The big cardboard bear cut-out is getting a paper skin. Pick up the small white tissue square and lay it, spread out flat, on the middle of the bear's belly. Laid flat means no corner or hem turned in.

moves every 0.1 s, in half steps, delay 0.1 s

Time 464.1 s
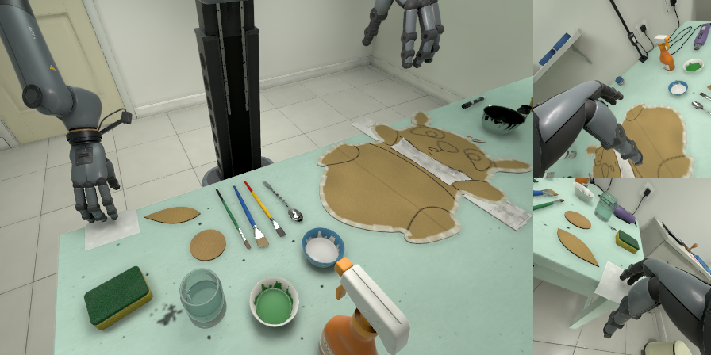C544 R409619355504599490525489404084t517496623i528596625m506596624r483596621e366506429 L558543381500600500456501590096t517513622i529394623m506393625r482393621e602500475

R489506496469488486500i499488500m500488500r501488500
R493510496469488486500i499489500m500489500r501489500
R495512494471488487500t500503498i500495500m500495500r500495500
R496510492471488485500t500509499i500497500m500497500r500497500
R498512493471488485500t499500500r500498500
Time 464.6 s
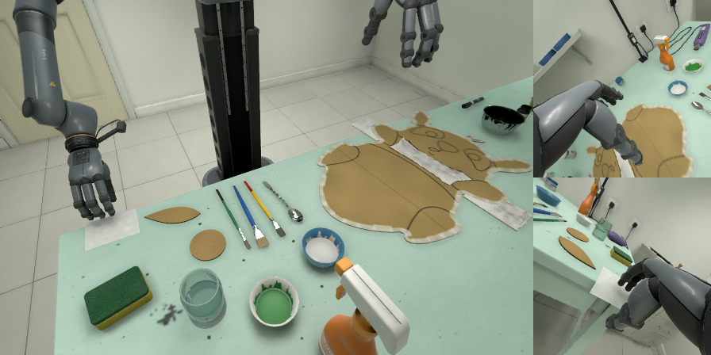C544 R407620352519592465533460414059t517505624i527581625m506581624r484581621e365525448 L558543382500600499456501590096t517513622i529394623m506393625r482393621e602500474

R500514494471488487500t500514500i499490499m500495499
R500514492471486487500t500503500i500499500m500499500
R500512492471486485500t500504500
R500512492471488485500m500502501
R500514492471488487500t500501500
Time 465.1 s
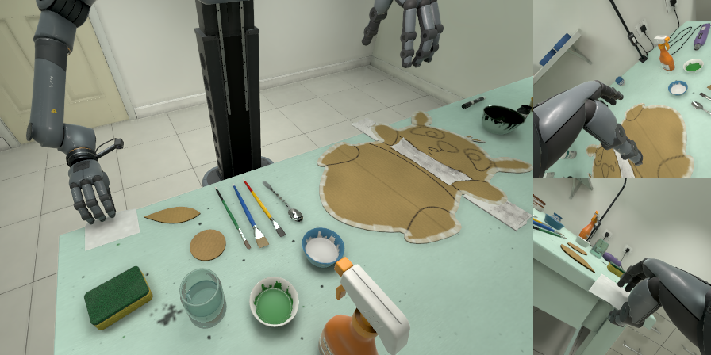C544 R407623350534577446535437431048t517513624i526578625m506578624r484580621e371538450 L558543382500600499456501590096t517513622i529394623m506393625r482393621e602500474

R500514492471486487500t500501500
R502510492476488488500
R504506493482492490500e535520455
R504498493e518506468
R503494490e503496484
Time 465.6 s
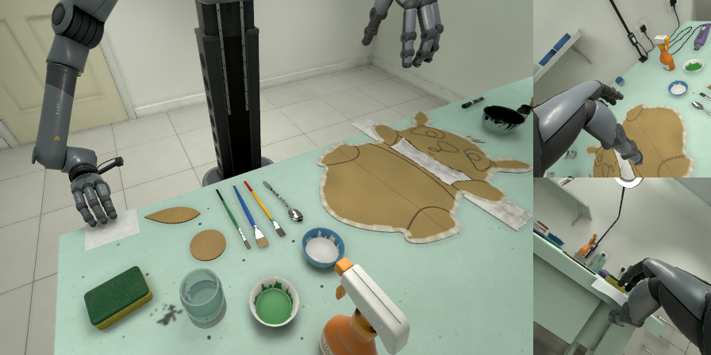C544 R407625347548558434533418453049t517514624i526579625m506579625r484580621e381548439 L558543381500600499456501590096t517513622i529394623m506393625r482393621e602500474

R502496494
hold
R500500500500500500500
hold
R500498500t500503500i500497500m500497500r500497500
R499494502t500508500i499492500m500491500r501492500
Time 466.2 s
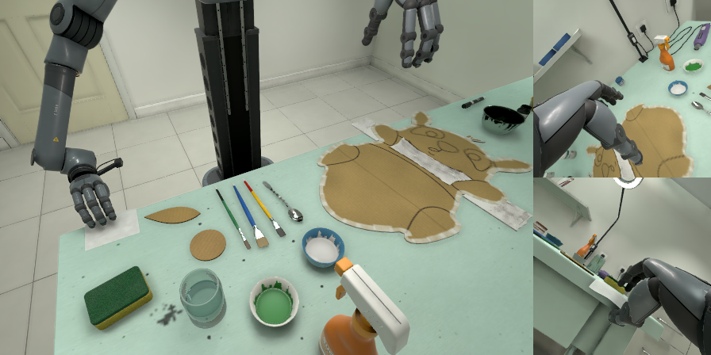C544 R408624346548558434533418453049t517514624i526579625m506579625r484580621e382548437 L558543381500600499456501590096t517513622i529394623m506393625r482393621e602500474

R497492501t500512500i499488500m500488500r501488500
R497490503t500507499i500497499m500498499r501494500e490490499
R497490503t502524493i499487496m500493497r501494500e489486496
R496492505t500502500i500497500m500497500r500497500e490488499
R496492505t501508498i500495500m500496500r500496500e491490501
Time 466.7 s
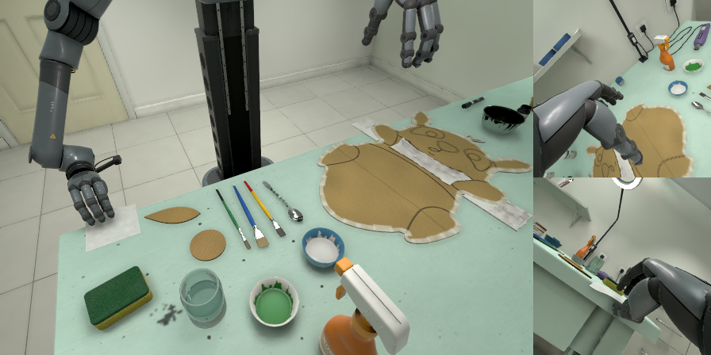C544 R407622347548558434533418453016t518534621i525565623m506568623r486568621e380545437 L558543382500600499456501590096t517513622i529394623m506393625r482393621e602500474

R496492505t501514495i499491498m500494499r500496500e492490500
R498494506t500500501i500499500m500499500r500499500e492490498
R496494505t499489503i500505501m500501501r500502500e494492498
R496496505i501508502e496494499
Re499496497
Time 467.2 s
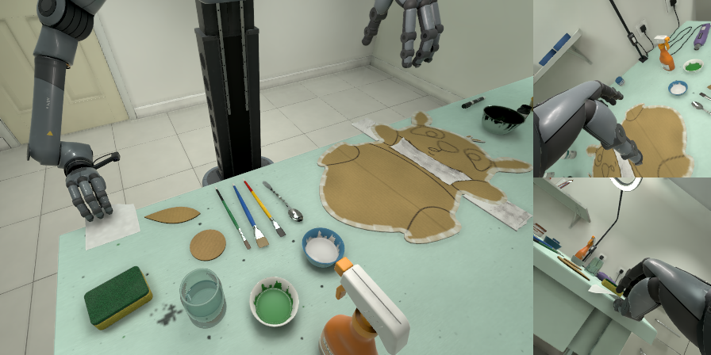C544 R406621348548558434533418453013t518535622i525563623m506565624r486565621e377543437 L558543382500600499456501590096t517513622i529394623m506393625r482393621e602500474

Ri500501501
Rm500501500
hold
Rt501501501i500499500
Rt509518498i498482496
Rt508518498i498478491
Ri498481492
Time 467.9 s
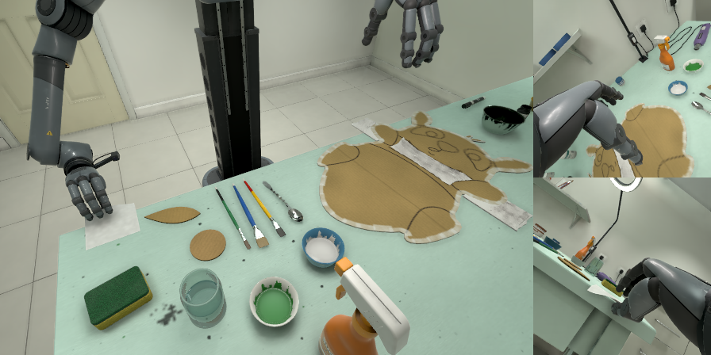C544 R406620348548558434533418453017t520531624i525562624m506567624r486567621e377542437 L558543382500600499456501590096t517513622i529394623m506393625r482393621e602500474

Ri499489493
hold
hold
hold
hold
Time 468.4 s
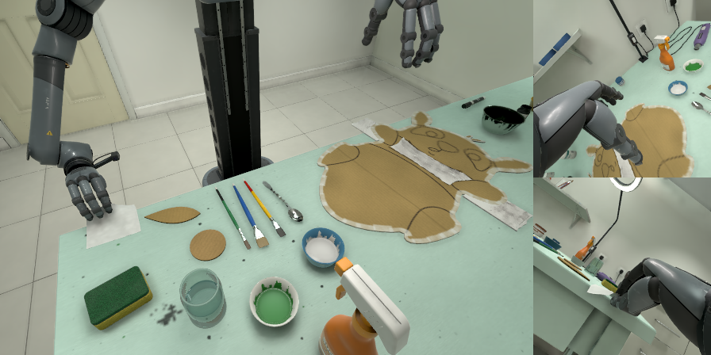C544 R406620348548558434533418453005t524537624i524551620m506567624r486567621e377542437 L558543382500600499456501590096t517513622i529394623m506393625r482393621e602500474

hold
R501482498501500503500
R501464496505500504500
R502444494506500506500
R504432495506500506500
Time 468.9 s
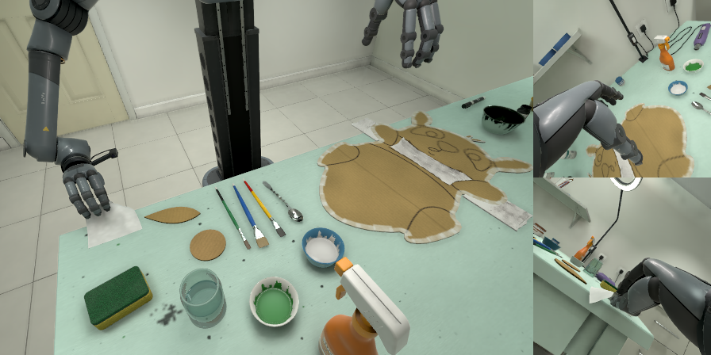C544 R406617348547560435534420451005t524537624i524551620m506567624r486567621e374538438 L558543381500600500456501590096t517513622i529394623m506393625r482393621e602500474

R504426493506500506500
R508426494508500507500
R519428493508500507500
R529436494507500504500
R531450495505500504500
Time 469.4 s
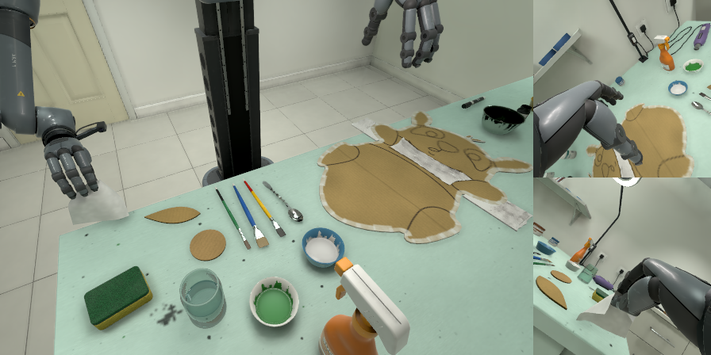C544 R409598346543567440539426445005t524537624i524551620m506567624r486567621e364518440 L558543381500600500456501590096t517513622i529394623m506393625r482393621e602500474

R528464498505498504500
R515482498
R504494499
R500500500500500500500
hold
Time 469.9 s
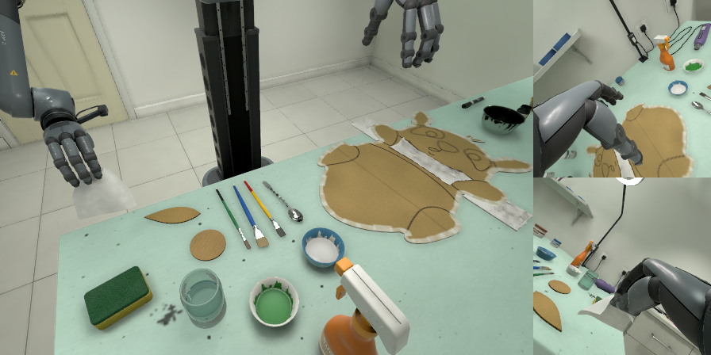C544 R415590346542571443541429443005t524537624i524551620m506567624r486567621e363509439 L558543382500600500456501590096t517513622i529394623m506393625r482393621e602500474

hold
hold
hold
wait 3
R518500502
R539500504500498500500
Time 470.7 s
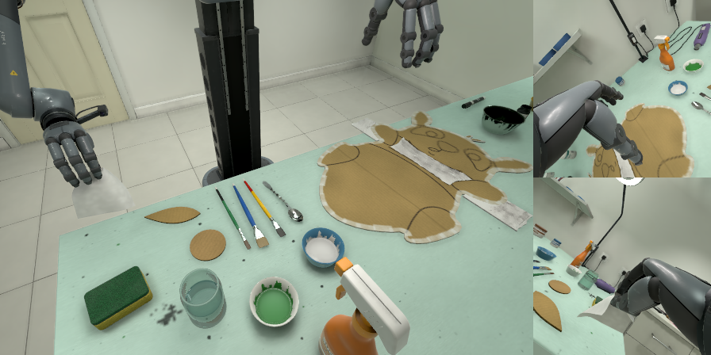C544 R415590346542571443541429443005t524537624i524551620m506567624r486567621e363509439 L558543382500600499456501590096t517513622i529394623m506393625r482393621e602500474

R561500507500494500500
R579500508500490500500
R596500509500488500500
R604500510500488500500
R608500509500488500500
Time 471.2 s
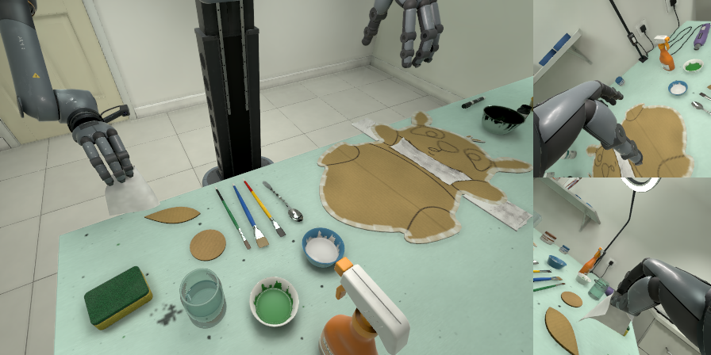C544 R433591348545571445545429446005t524537624i524551620m506567624r486567621e364515438 L558543382500600499456501590096t517513622i529394623m506393625r482393621e602500474

R610500511500486500500
R610498511500484500500
R610500511500484500500
R608500511500484500500
R608500511500482500500
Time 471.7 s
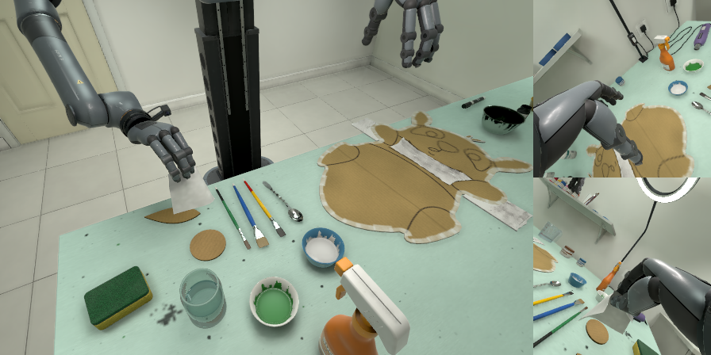C544 R459591350551570451551429451005t524537624i524551620m506567624r486567621e370527432 L558543382500600499456501590096t517513622i529394623m506393625r482393621e602500474

R608500511502482501500
R610500511502482501500
R610500511500482500500
R608500511500482500500
R608500511500482500500
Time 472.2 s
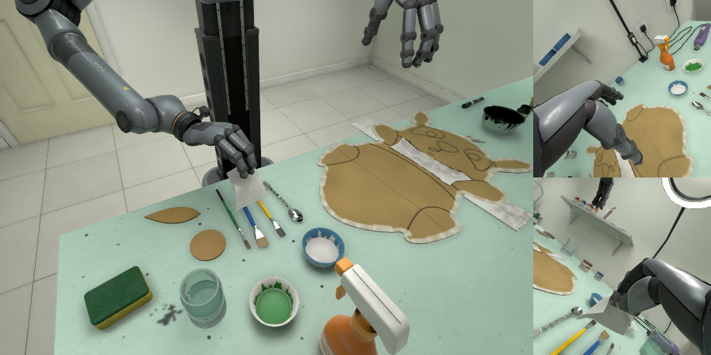C544 R492591353559571460559429461005t524537624i524551620m506567624r486567621e382536420 L558543382501600499456501590096t517513622i529394623m506393625r482393621e602500474

R608498511500484500500
R608500511500484500500
R608500511500484500500
R608500511500484500500
R610500511500484500500
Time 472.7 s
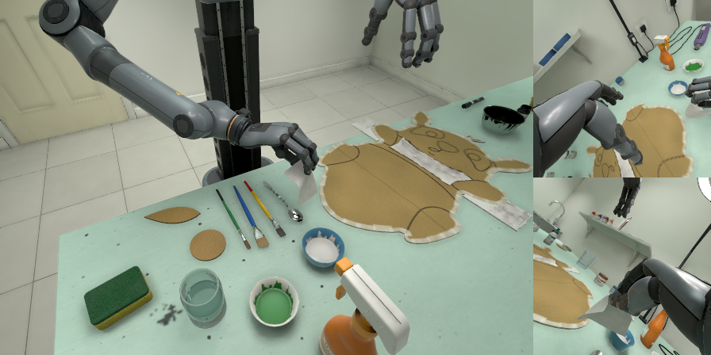C544 R522592356564571470564429471005t524537624i524550619m506567624r486567621e401541405 L558543382501600499456501590096t517513622i529394623m506393625r482393621e602500474

R610500511500486500500
R608500511500488500500
R607498513500488500500
R607498513499490502500
R608500511499492502500
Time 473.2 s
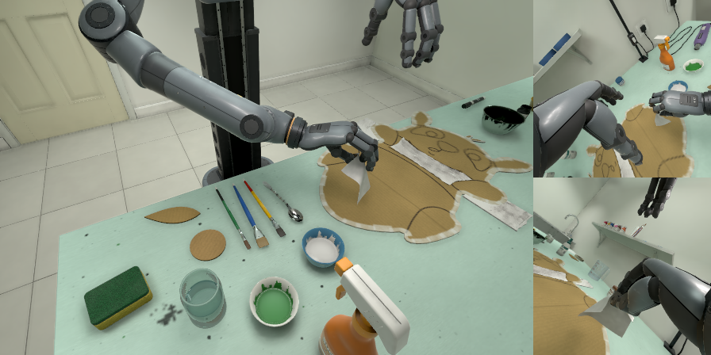C544 R552592359568570479567429479005t524537624i524550619m506567624r486567621e427540395 L558543381501600500456501590096t517513622i529394623m506393625r482393621e602500474

R607500513500494500500e614480496
R599500512e610480505
R585502510
R564510510
R540520513500500500500
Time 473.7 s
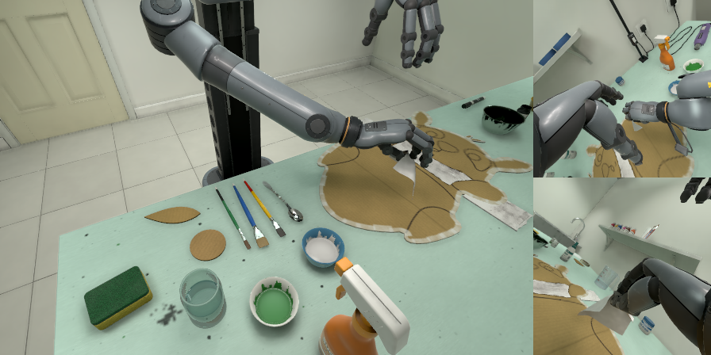C544 R580592361568571482568429482005t524537624i524550619m506567624r486567621e456535395 L558543381500600499456501590096t517513622i529394623m506393625r482393621e602500474

R511532512
R490542512e511514518
R469548511e492520512
R461548511e477524507
R459546510e473526506
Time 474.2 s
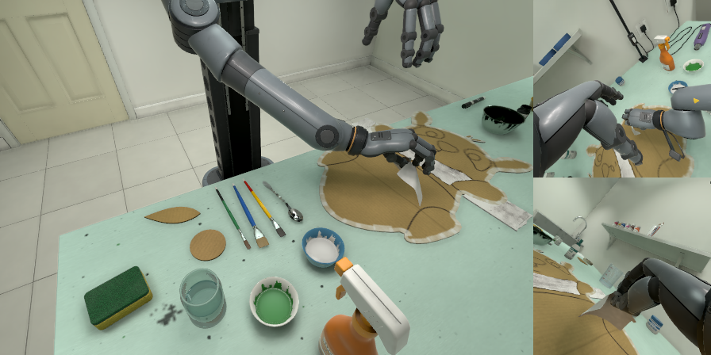C544 R582601365568571482568429482005t524537624i524550619m506567624r486567621e464538400 L558543381500600499456501590096t517513622i529394623m506393625r482393621e602500474

R461540511e475522505
R465534510e479518506
R468532509
R470526507
R471522506
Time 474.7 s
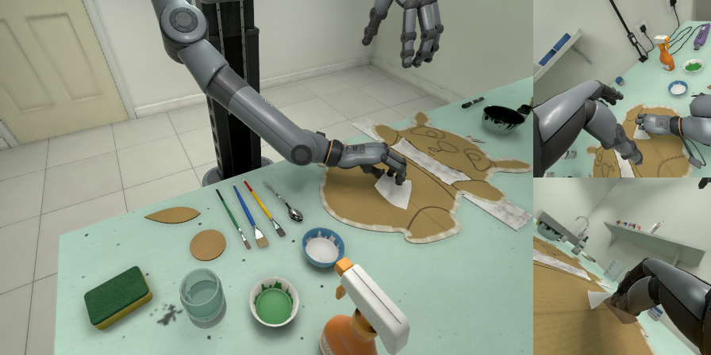C544 R572612367568571482568429482005t524537624i524550619m506567624r486567621e457544402 L558543382500600499456501590096t517513622i529394623m506393625r482393621e602500474

R473516506
R475512507
R484506503
hold
hold
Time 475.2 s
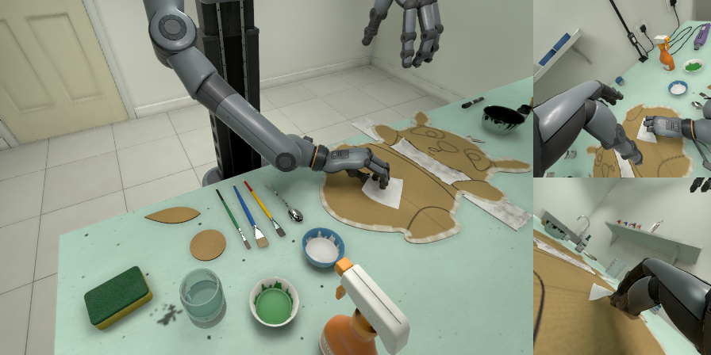C544 R565616369568571482568429482005t524537624i524550619m506567624r486567621e451546402 L558543382500600499456501590096t517513622i529394623m506393625r482393621e602500474

hold
R500498500t491488499i502520506
R497494501t490480499i503529506m500506500r499506500
R491492501t490474498i503535504m500511500r499511500
R489494503t498486500i501514500
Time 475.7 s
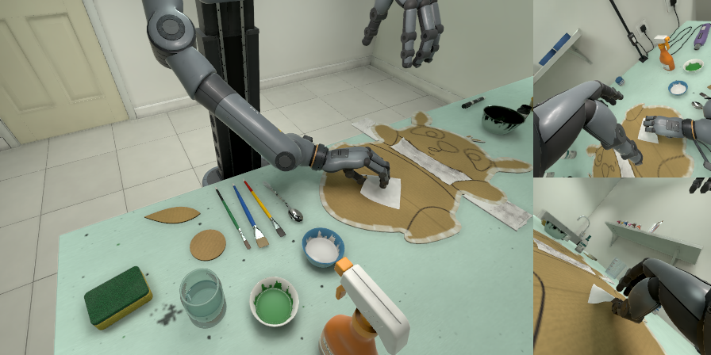C544 R565616369568571482569429482031t516524623i526572625m506570624r485570621e451546402 L558543382500600499456501590096t517513622i529394623m506393625r482393621e602500474

R484494503t502496501i500501500
R475494505i500495500
R470492507
R465488510i500498500
R461482511
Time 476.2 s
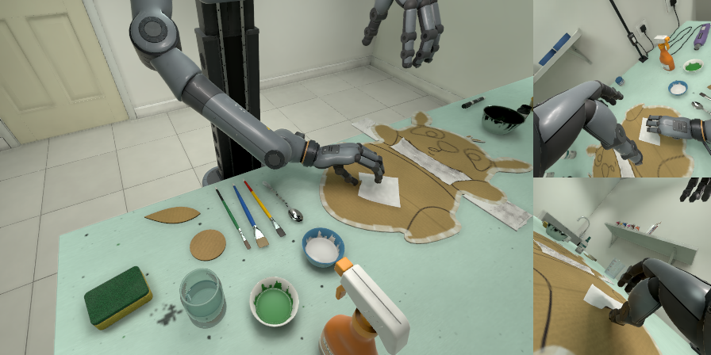C544 R559614370568571482569429482046t517516624i526578625m506578624r485578621e443547400 L558543381500600499456501590096t517513622i529394623m506393625r482393621e602500474

R455476511
R452466512
R448458511
R446450512
R448442513
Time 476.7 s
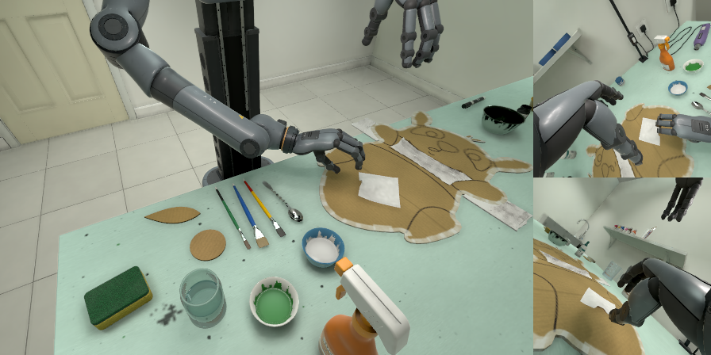C544 R546605374568571482569429482045t517516624i526577625m506578624r485578621e425545399 L558543381500600499456501590096t517513622i529394623m506393625r482393621e602500474

R452440512
R457442511e436482509
R464450508e446486512
R471460506e459488510
R482470505e473488506
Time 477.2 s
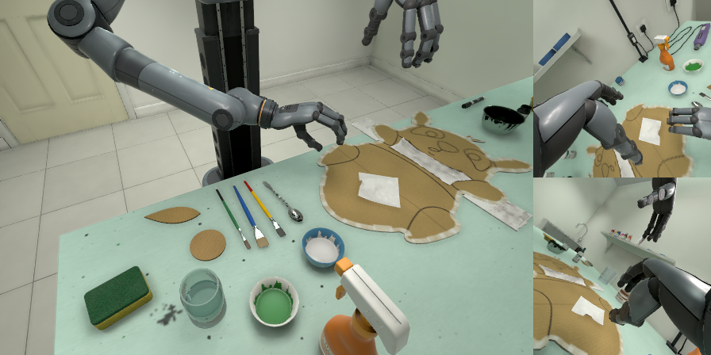C544 R534590377568571482569429483045t517516624i526577625m506578624r485578621e407540401 L558543382500600499456501590096t517513622i529394623m506393625r482393621e602500474

R489482503e484492503
Re494494500
hold
hold
hold
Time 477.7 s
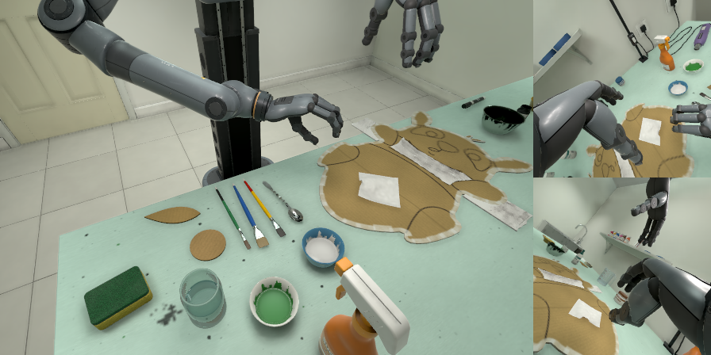C544 R532587377568571482569429483045t517516624i526577625m506578624r485578621e402538402 L558543382500600499456501590096t517513622i529394623m506393625r482393621e602500474

hold
hold
hold
hold
hold
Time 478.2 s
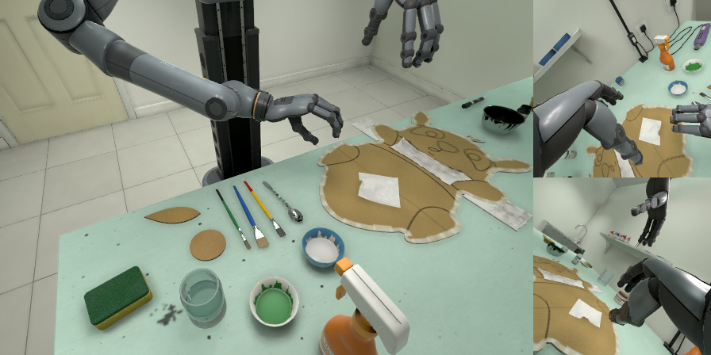C544 R532587377568571482569429483045t517516624i526577625m506578624r485578621e403538402 L558543382500600499456501590096t517513622i529394623m506393625r482393621e602500474

hold
hold
hold
hold
hold
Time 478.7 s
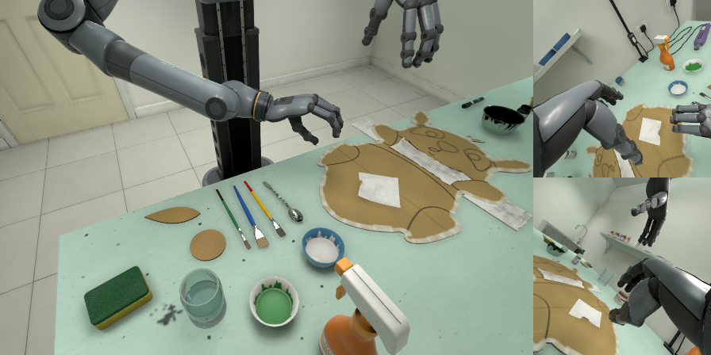C544 R532587377568571482569429483045t517516624i526577625m506578624r485578621e403538402 L558543382500600499456501590096t517513622i529394623m506393625r482393621e602500474

done
